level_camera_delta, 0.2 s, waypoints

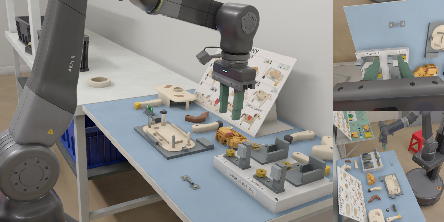R 169 335 890, 0 100 0, -48 0 88, 42. Base. Camera 545, 1 36 93, 100 -3 0

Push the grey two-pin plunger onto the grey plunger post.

done
